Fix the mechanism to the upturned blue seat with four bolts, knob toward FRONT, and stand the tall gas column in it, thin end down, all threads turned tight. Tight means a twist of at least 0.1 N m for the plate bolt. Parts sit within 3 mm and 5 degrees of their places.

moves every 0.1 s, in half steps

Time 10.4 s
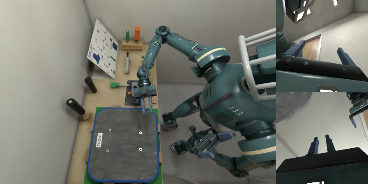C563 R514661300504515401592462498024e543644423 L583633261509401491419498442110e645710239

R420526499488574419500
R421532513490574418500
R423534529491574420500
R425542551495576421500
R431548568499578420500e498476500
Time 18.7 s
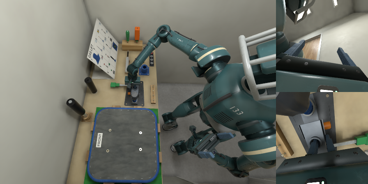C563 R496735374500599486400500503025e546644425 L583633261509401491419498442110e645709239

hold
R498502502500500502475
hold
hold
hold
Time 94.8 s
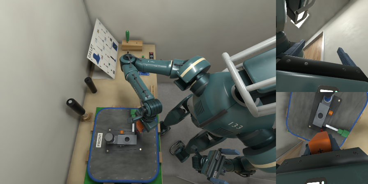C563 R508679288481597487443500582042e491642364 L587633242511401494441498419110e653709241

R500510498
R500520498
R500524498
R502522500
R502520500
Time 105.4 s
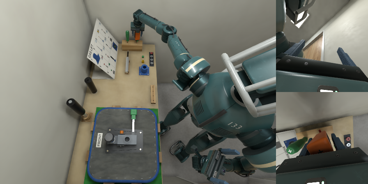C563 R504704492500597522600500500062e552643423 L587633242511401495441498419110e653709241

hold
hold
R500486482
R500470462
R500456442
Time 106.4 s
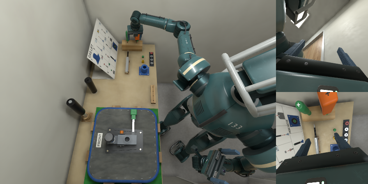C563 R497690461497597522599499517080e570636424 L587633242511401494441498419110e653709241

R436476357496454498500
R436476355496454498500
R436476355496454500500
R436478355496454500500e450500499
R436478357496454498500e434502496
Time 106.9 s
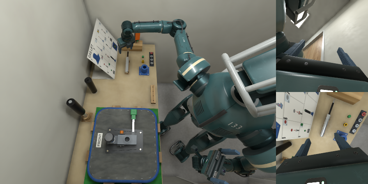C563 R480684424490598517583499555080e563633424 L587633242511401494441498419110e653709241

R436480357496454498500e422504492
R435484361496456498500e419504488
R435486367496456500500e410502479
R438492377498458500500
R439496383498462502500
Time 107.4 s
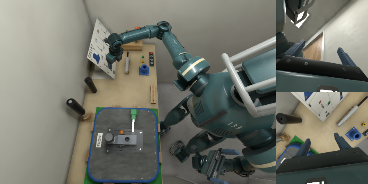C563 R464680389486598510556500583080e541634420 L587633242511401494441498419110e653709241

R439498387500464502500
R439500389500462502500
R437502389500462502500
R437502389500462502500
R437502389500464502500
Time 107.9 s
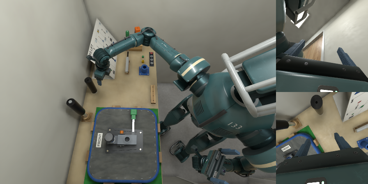C563 R447680360482598505525500597080e518635407 L587633242511401494441498419110e653709241

R437504389500464504500
R437504389500462504500e429500423 Le502500500
R437504389500462502500
R436500393500464502500
R442504400500466504500
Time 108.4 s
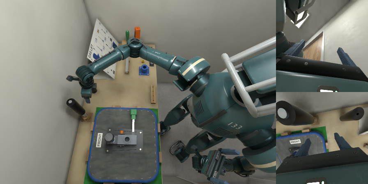C563 R431681331480598498492500600080e499635385 L587633242511401494441498419110e653709241

R456504421500474504500
R469502447500482502500
R482500474500490502500
hold
R500500500
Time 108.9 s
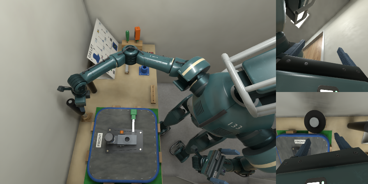C563 R425681321479598496480500598080e493636373 L587633242511401494441498419110e653709241

hold
hold
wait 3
R482506496
R463512492
R449516489
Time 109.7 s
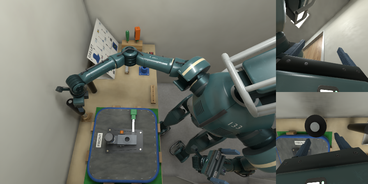C563 R422683320480598496480500598080e492636370 L587633242511401494441498419110e653709241

R445516489
R453514489
R467510493
R482504496
hold
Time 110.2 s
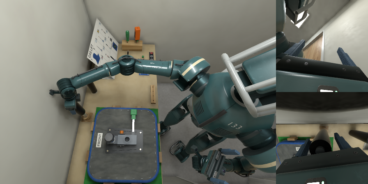C563 R412686318480598496480500598080e489637357 L587633242511401494441498419110e653709241

hold
R500500502500500500460
R500500502500500500460
R500500500500500500460
R500500500500500500460
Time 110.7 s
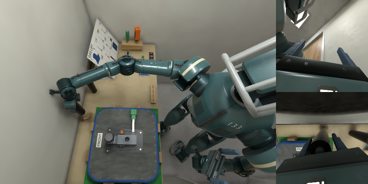C563 R412686318480598496480500598060e489637357 L587633242511401494441498419110e653709241

R500500500500500500460
R500500500500500500460
R500500498500500500490
R500500498498500500490
R500500500498500500490
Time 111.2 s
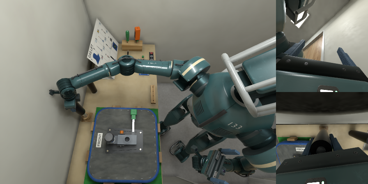C563 R412686318480598496480499598049e489637357 L587633242511401494441498419110e653709241

hold
hold
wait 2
R500482498
R500462498
R498434498
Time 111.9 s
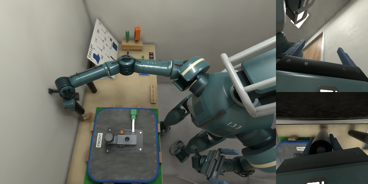C563 R412682318480598496480500598049e489636356 L587633242511401495441498419110e653709241

R502414498e497458488
R506410499e501456494
R515416495498498500500e506464503
R539426490500490500500e507474529
R564426480500482502500e509480551
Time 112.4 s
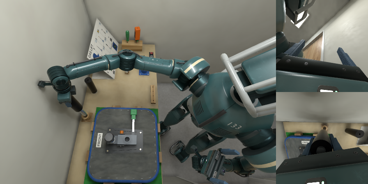C563 R417662317480598495476500597049e490627357 L587633242511401494441498419110e652710241

R589432475500476502500e514486564
R601436470498472500500e514490558
R610446465498466498500e515494550
R614456463500460500500e514496542
R618470461500454500500e513502535
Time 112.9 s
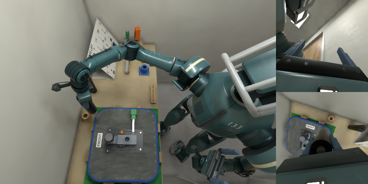C563 R443649308482598489448500586049e493625371 L587633242511401495441498419110e653709241

R619480459500450500500e511502529
R619486457500450500500e506500517
R619488453500448500500e503500508
R616488445500448500500e497498492
R605490434500450500500e491490471
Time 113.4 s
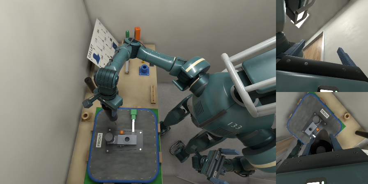C563 R473647296488598483416500554049e495625374 L587633242511401495441498419110e652709241

R587492416500462500500
R568494406500474500500
R549498412498482498500
R533500431498486500500
R518508458498492500500
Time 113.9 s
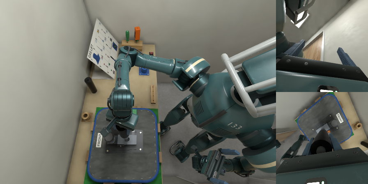C563 R487647276492598480407500536049e491623358 L587633242511401494441498419110e652710241

R510516481500496500500
R502512496
hold
hold
hold
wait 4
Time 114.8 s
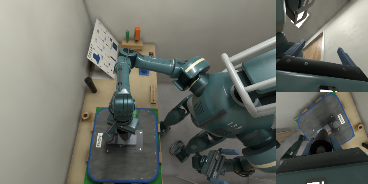C563 R488650274493598480406500535049e490624356 L587633242511401494441498419110e653709241

R502504502
R504512502
R504516502
R502512500
R502512500
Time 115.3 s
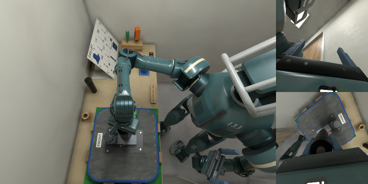C563 R488654275493598480406500535049e490626357 L587633242511401494441498419110e653709241

R502510500
hold
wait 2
R500494502
hold
R500504500
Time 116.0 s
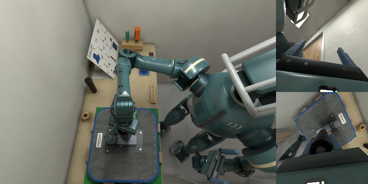C563 R488656275493598480406500535049e490626358 L587633242511401494441498419110e653709241

R502522500
R502532500
R502528502e501506510
R500520502
R502516500
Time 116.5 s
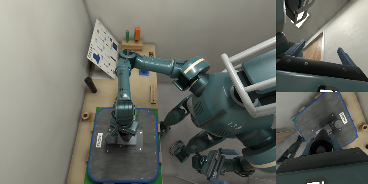C563 R488663275493598480406500535049e490629359 L587633242511401494441498419110e652710241

R502510500
hold
hold
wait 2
R500504500502500500527
R500502500
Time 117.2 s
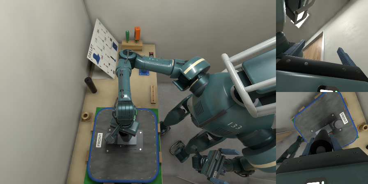C563 R488664275492598480406500535049e490630359 L587633242511401494441498419110e652710241

hold
hold
hold
hold
hold
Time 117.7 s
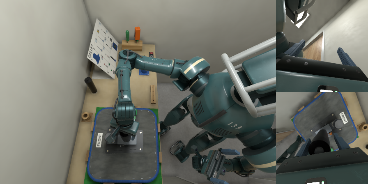C563 R488665275492598481406500535076e490630359 L587633242511401494441498419110e652710241

hold
R508494519
R516488542
R524480567
R530476581
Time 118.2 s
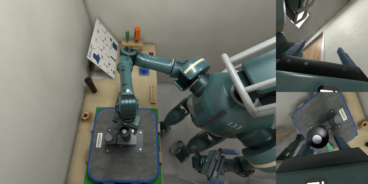C563 R491662282492598481406499535076e491629366 L587633242511401494441498419110e652710241

R534474588
R534476586
R527480569
R519484550
R509492527
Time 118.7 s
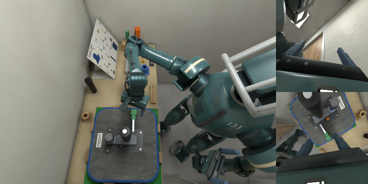C563 R498657302492598480406500535076e498629384 L587633242511401495441498419110e652710241

hold
R500500500
hold
hold
hold
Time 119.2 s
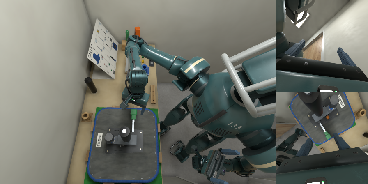C563 R498656303493598481406500535076e499629384 L587633242511401494441498419110e652710241

hold
hold
hold
hold
hold
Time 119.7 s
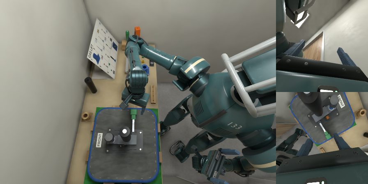C563 R498656303493598481406500535076e499629384 L587633242511401494441498419110e652710241

done
